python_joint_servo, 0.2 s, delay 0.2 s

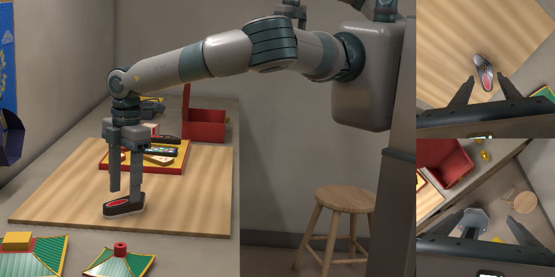R joints 115 35 -88 111 -65 97 -101, 504 -134 320, 0 0 -100, 0 -100 0, 128. L joints 66 117 -87 100 98 -70 -108, 217 769 65, 0 0 -100, -100 -1 0, 68. Torso joints 654. Base. Camera -803 1483 545, 70 -67 -27, -68 -73 5
right.servo_j([2.003, 0.604, -1.542, 1.942, -1.137, 1.692, -1.771])
right.gripper.move(0.128)
left.servo_j([1.152, 2.034, -1.521, 1.739, 1.703, -1.213, -1.877])
left.gripper.move(0.068)
torso.move(0.654)
base.move(0.000, 0.000, 0.000)

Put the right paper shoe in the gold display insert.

left.servo_j([1.148, 2.013, -1.581, 1.732, 1.691, -1.150, -1.868])
